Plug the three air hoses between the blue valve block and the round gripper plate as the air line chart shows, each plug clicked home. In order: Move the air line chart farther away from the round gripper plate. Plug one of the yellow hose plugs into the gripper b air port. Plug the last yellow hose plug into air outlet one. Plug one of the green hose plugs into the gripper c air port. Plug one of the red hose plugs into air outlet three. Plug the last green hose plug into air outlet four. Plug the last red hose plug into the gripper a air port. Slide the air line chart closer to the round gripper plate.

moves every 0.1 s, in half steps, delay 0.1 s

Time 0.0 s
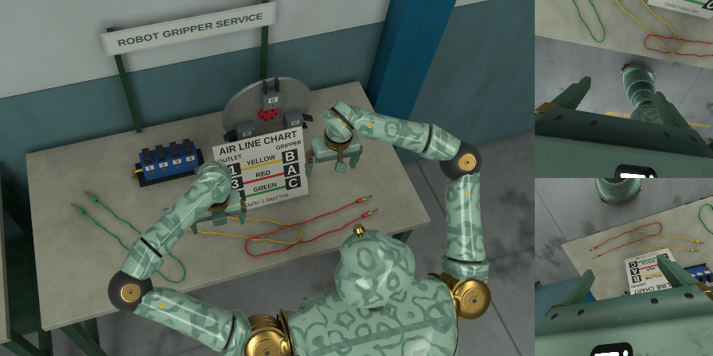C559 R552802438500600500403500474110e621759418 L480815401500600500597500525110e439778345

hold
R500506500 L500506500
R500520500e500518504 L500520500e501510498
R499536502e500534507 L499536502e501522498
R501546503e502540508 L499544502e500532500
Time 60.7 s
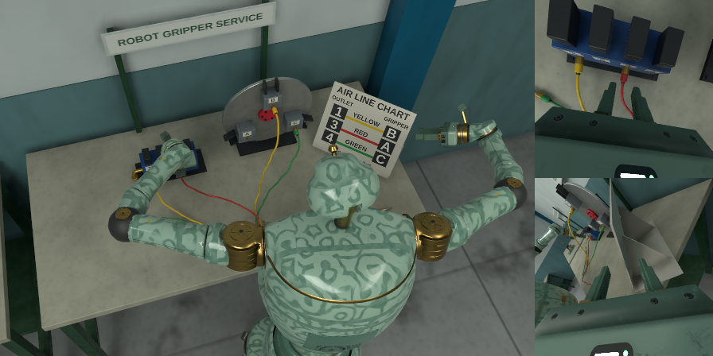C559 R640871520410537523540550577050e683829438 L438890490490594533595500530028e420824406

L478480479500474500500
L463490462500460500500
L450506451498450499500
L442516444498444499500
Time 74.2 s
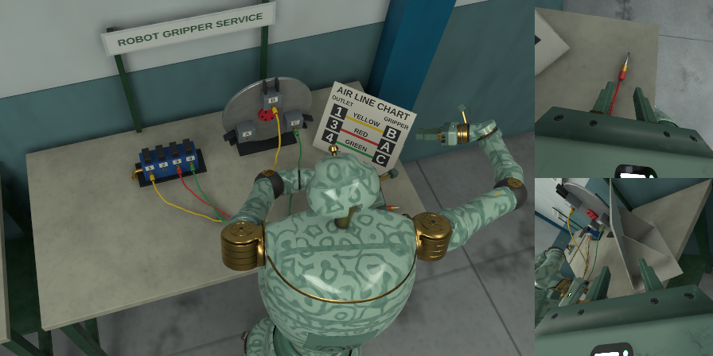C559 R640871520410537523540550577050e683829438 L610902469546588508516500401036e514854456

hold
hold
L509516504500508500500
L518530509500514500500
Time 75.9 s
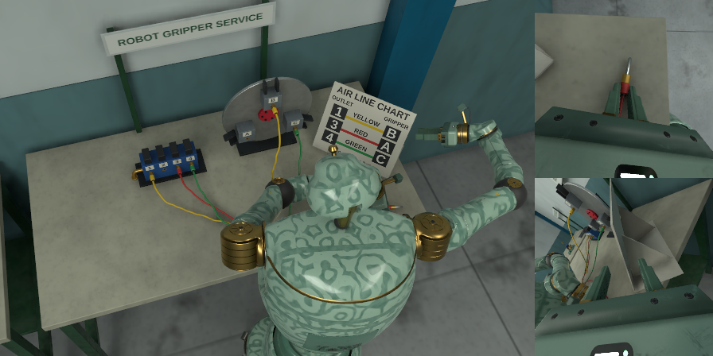C559 R640871520410537523540550577050e683829438 L617914471547588503506500400014e522858451

L500490500
L501466498
L501450498
L498450499
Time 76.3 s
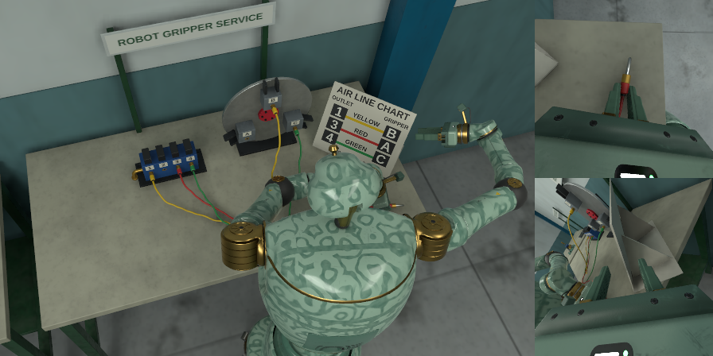C559 R640871520410537523540550577050e683829438 L617908471547588503506500400014e521855453

L498462499
hold
hold
hold
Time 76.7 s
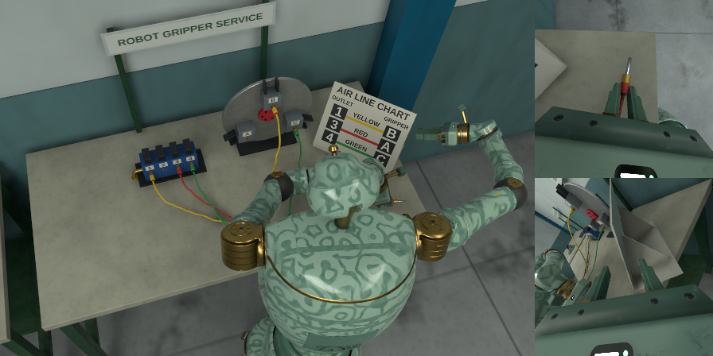C559 R640871520410537523540550577050e683829438 L617903471547588503506500400014e521853454

hold
L482482497500494500500
L460466493499486502500
L428466487498478506500
L404474482497470507500
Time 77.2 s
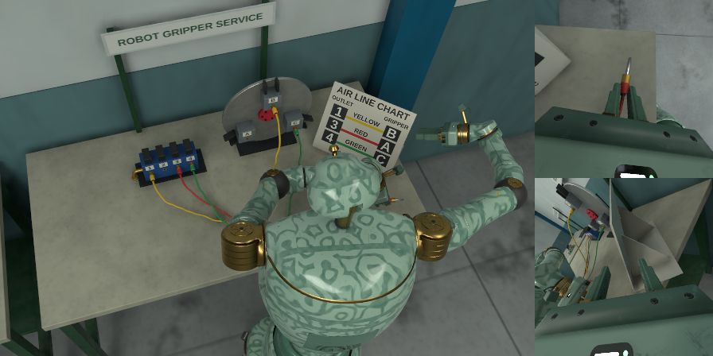C559 R640871520410537523540550577050e683829438 L611898470546589506513500401014e512852458

L388478480498466510500
L381480480498464512500
L379480481496462511500
L378480483496462511500
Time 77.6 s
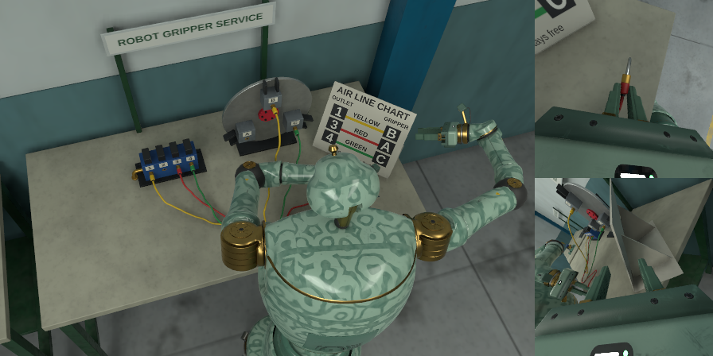C559 R640871520410537523540550577050e683829438 L587893467538591517539501408014e492847461

L376480482496462511500
L375480484495460513500
L375480486492458514500e421456493
L374480488487456517500
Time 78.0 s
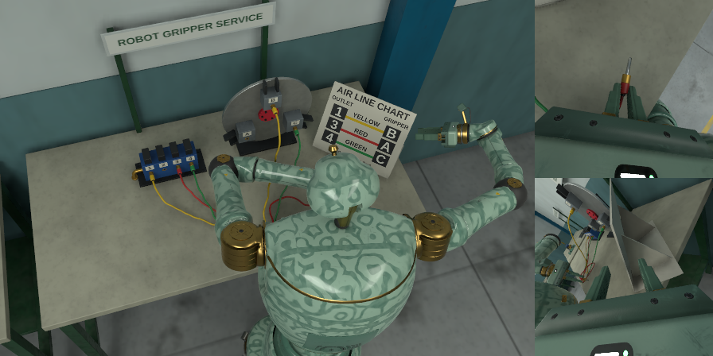C559 R640871520410537523540550577050e683829438 L560889463525594523564502423014e473839461

L372480492487454518500
L374480494487452518500
L374482492485448518500
L376480493485446518500e423448462
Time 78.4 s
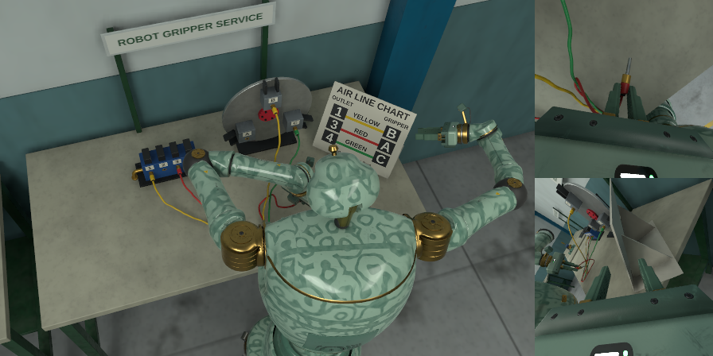C559 R640871520410537523540550577050e683829438 L533884461507598520586505449013e456826456

L377480496488450510500
L382480502493456502500
L400480521501454498500
L421482549508452497500
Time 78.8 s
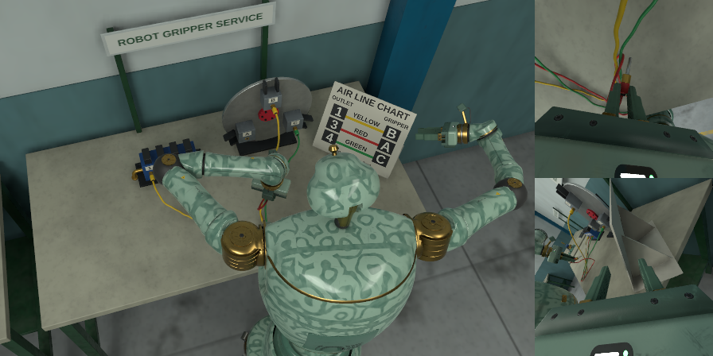C559 R640871520410537523540550577050e683829438 L508880462497599513598505482013e437820441

L459484585520456497500
L492484610535464498500
L509488617542470501500
L513494610540472501500
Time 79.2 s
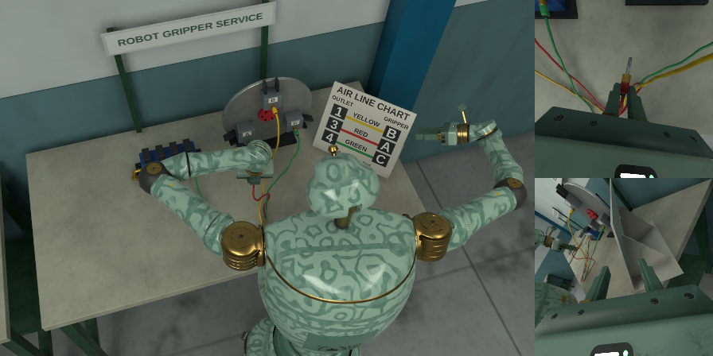C559 R640871520410537523540550577050e683829438 L501877481493595529599504513013e438820442

L512504592530478501500
L505512575517486500500
L500520556509492499500
L498522540504496500500
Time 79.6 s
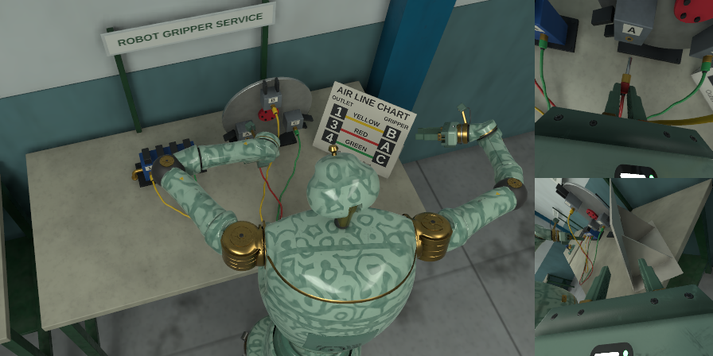C559 R640871520410537523540550577050e683829438 L502878500486589544596501528013e444823448

L497514520502498501500
hold
hold
L501500498
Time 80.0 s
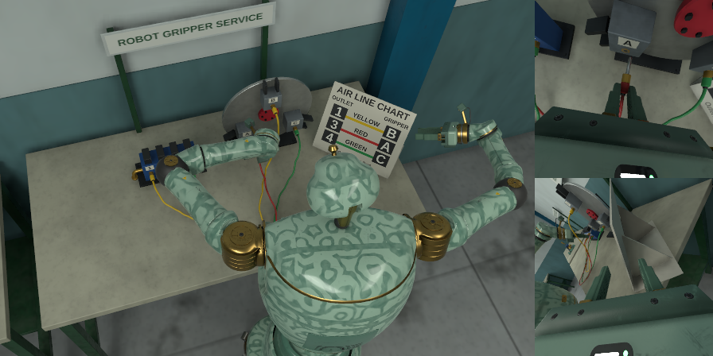C559 R640871520410537523540550577050e683829438 L502881504486588545595500530013e445825448

hold
hold
hold
L492508505
L483514511
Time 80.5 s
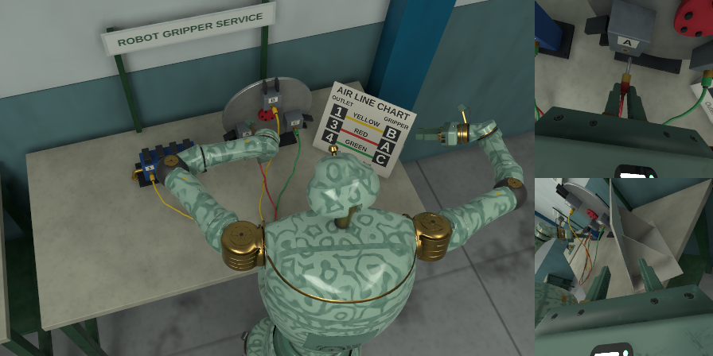C559 R640871520410537523540550577050e683829438 L501882504485588545595501530013e445825448

L483514511
L488508510
L492504510
L495500513
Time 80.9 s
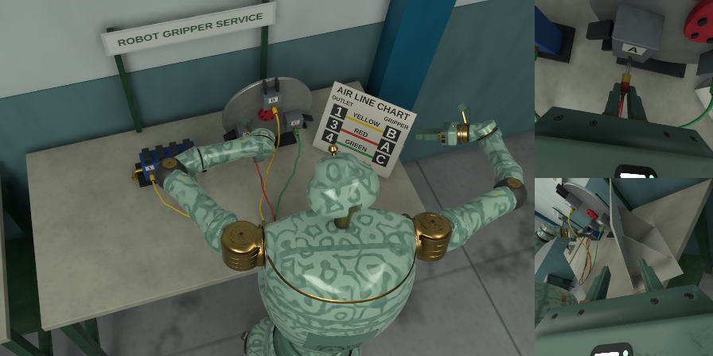C559 R640871520410537523540550577050e683829438 L498884507486588545595501530013e444827447

L494498515
L496498516
L498498510
hold
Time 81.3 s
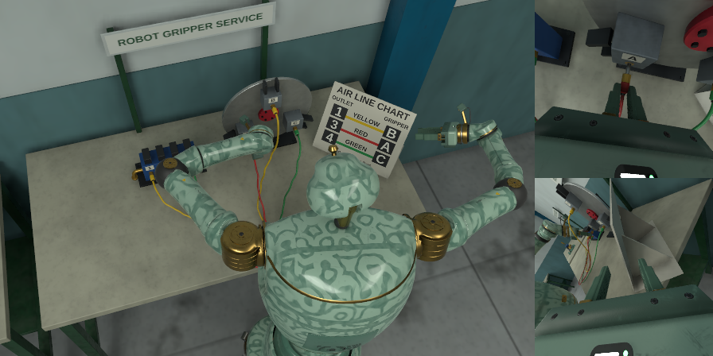C559 R640871519410537523540550577050e683829438 L497884509485589544595501530013e445827448

hold
hold
hold
hold
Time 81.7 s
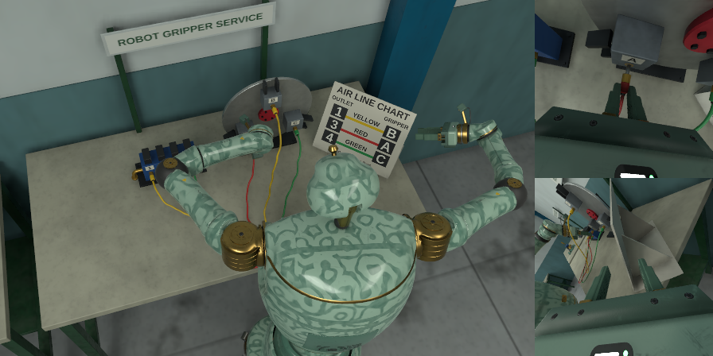C559 R640871520410537523540550577050e683829438 L497884509485588544595501530013e445827448

L498500510
L495498519
L495498524
L494498528
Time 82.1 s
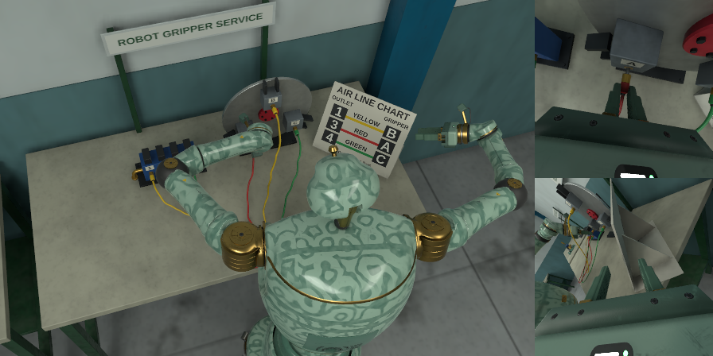C559 R640871519410537523540550577050e683829438 L497884511486589543595501530013e445827448

L492500533
L490500531
L493500523
hold
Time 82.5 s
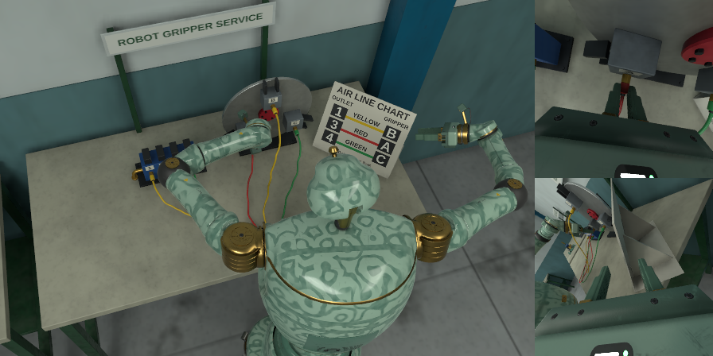C559 R640870519410537523540550577050e683829438 L496884514486589542595501530013e446827449

hold
L494498521
hold
L496498516
L499498508
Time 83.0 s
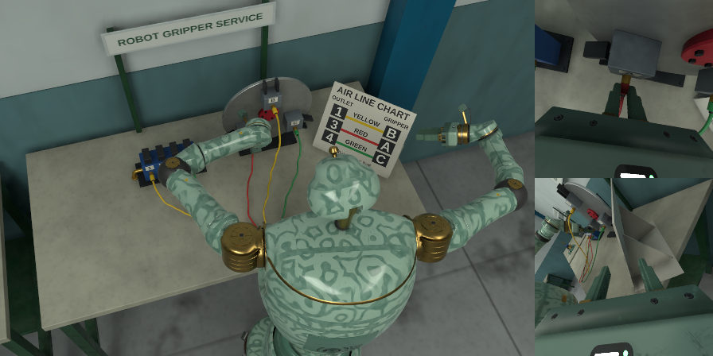C559 R640871519410537523540550577050e683829438 L496884514486589542595501531013e446827449

L499498502
L501498496
L502498494
hold
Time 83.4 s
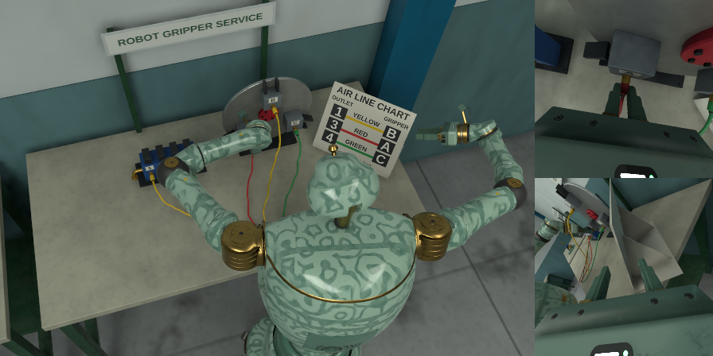C559 R640871520410537523540550577050e683829438 L496884514485588545595501530013e445827448

hold
L501500498500500500515
L500500500
hold
L501498498
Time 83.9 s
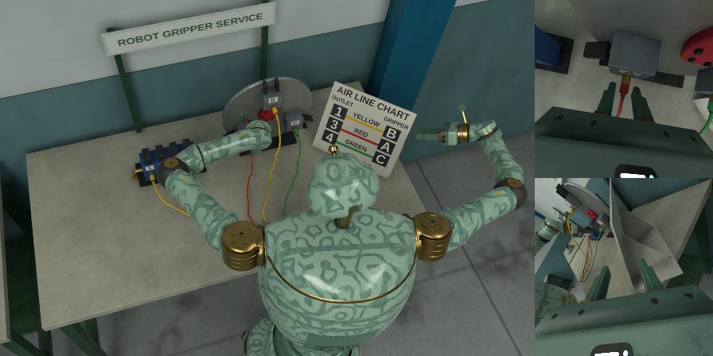C559 R640871520410537523540550577050e683829438 L496884514485588545595501530028e446828448

L502486490
L505472482
L507462477
L507460475
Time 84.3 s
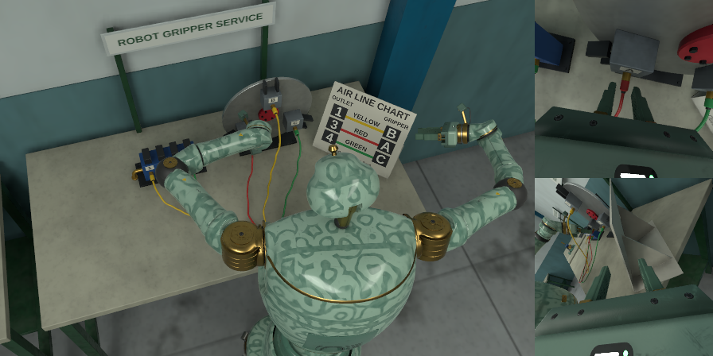C559 R640871520410537523540550577050e683829438 L497880511485588545595500530028e444825448

L506468479
L504476484
L502486490
hold
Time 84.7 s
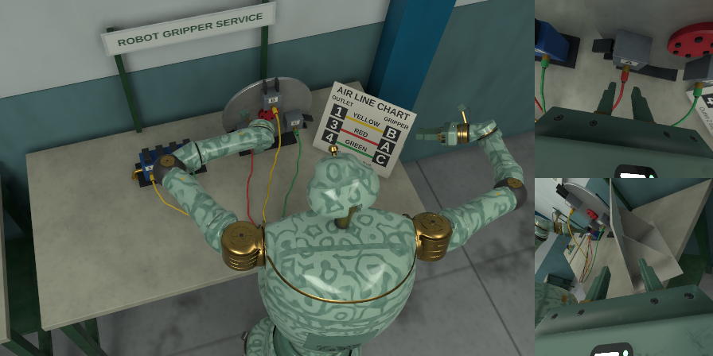C559 R640871520410537523540550577050e683829438 L498874507485588545595500530028e443822447

hold
hold
R481506504 L479488492498508499500
R460514508 L458474482496516499500
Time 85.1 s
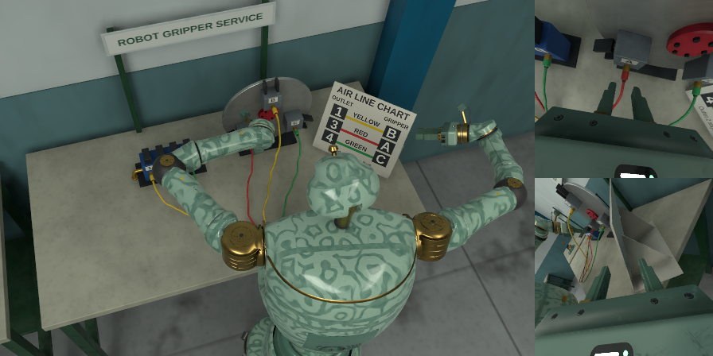C559 R638872520410537523540550577050e683829438 L496873507487588545596501528028e442821446

R447518510 L433468474496522499500
R446520512 L416466468496528499500
R458516509 L405472463494536500500
R467512507 L398478463491542501500
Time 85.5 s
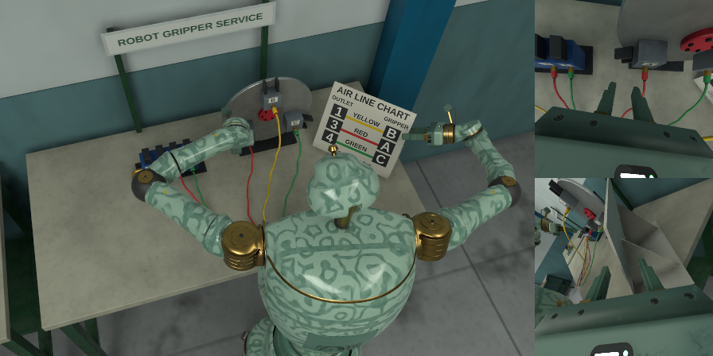C559 R628876523410537523540550577050e680832441 L479866500497590543600500507028e428820428

R472512506500500500500 L394484464490544503500
R474510505500500500460 L393488465490544503500
R486504503500500500460 L401494468492540503500
R496500500500500500465 L415496471493534502500
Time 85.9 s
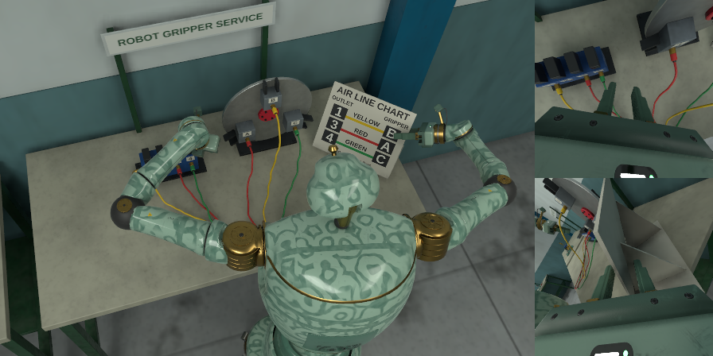C559 R623878524410537523540550577010e678833443 L457864492509593536597501475028e420819409

L436496478495526502500
L455496483497518501500
L476498491497510501500
hold
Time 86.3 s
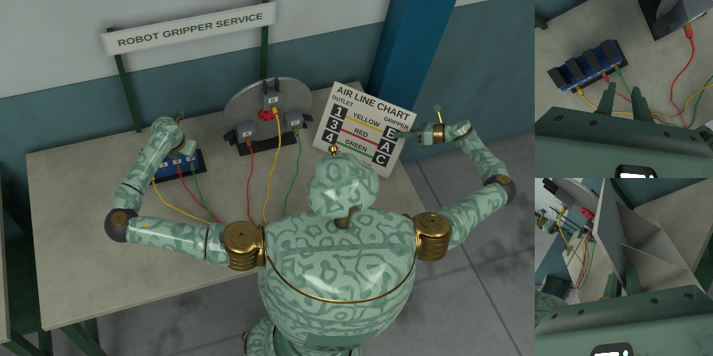C559 R622878524410537523540550577003e678833443 L446863489514594532592500461028e419818403

hold
hold
hold
hold
R501496485499486502500
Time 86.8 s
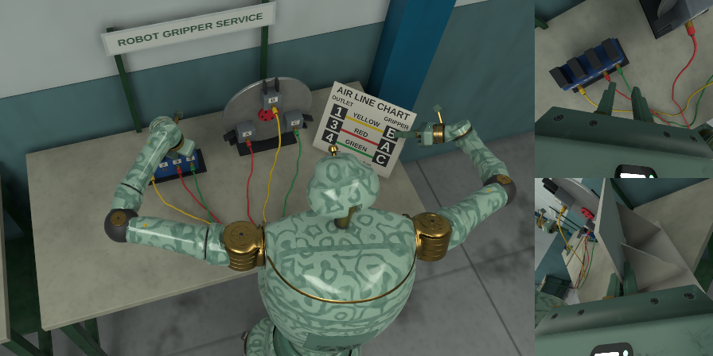C559 R623878524410537523540550577003e678833443 L446863489513594532592500461028e419818403

R501494470499474502500
R493492467499470502500
R487492467500470500500
R476494467502468501500
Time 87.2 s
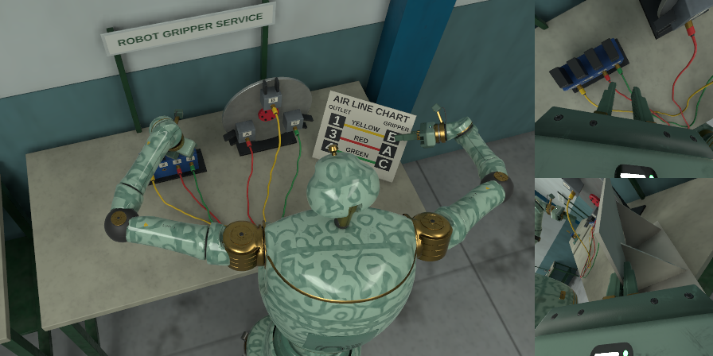C559 R622877518407537506525551583003e675833447 L446863489513594532592500461028e419818403

R464494467501468503500
R446494468499470502500
R434496470499472502500
R426498474501474503500e470498529
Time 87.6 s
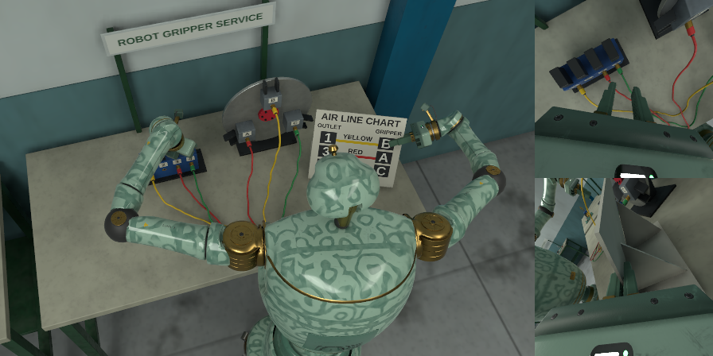C559 R613877511409538484506551586003e670833453 L446863489513594532592500461028e419818403

R427498478501478503500
R427498483501480503500
R429498484499482502500
R432498487499486502500
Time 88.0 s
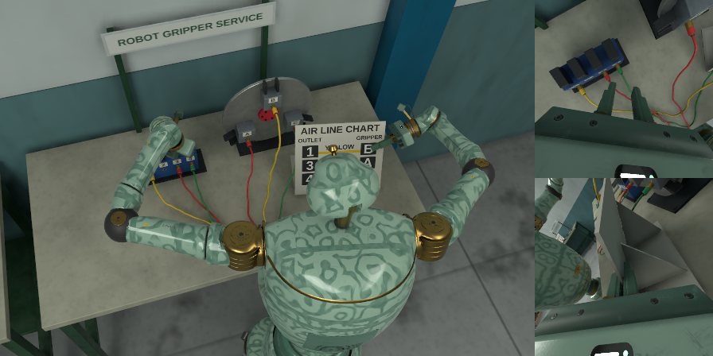C559 R596877507413537469491550586003e663834459 L446863489513594532592500461028e419818403

R433498491499492502500
R433498491499494502500
R433498491499492502500
R433498491499492502500
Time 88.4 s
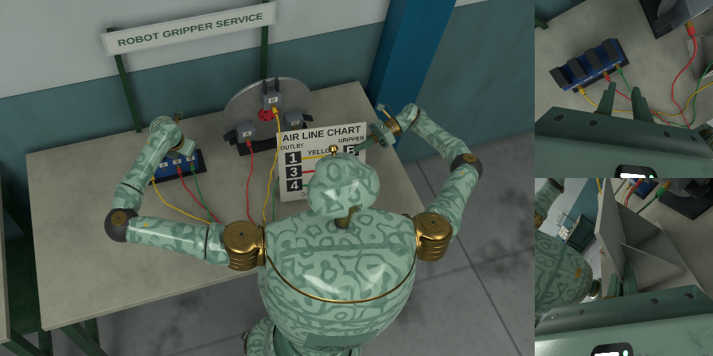C559 R582877505415537463485550585003e656835464 L446863489513594532592500461028e419818403

R432498493499494502500
R435500492499494502500
R435500490499492502500
R437498491499494502500
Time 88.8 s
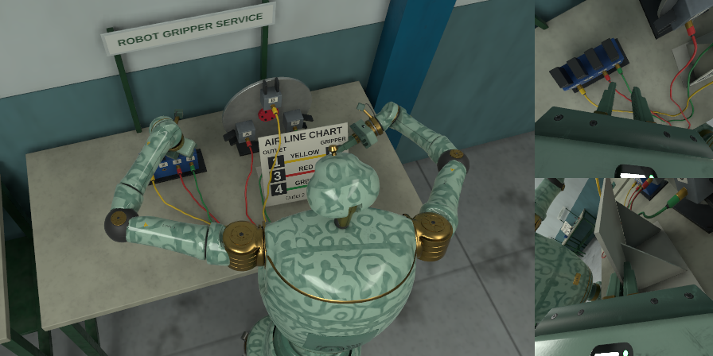C559 R567877504417537458480550584003e646837468 L446863489513594532592500461028e419818403

R442498490499496502500e463500514
R447500488
R450498490501498503500
R451498488499498502500
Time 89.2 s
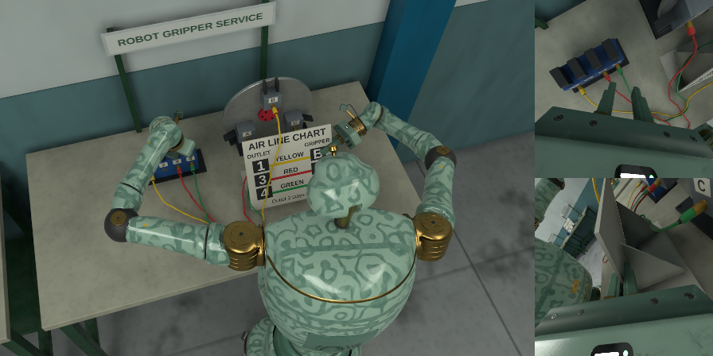C559 R555877502419537455477550583003e639837470 L446863489513594532592500461028e419818403

R451498488499498502500
R450500485499498502500
R450500485499496502500
R452500486
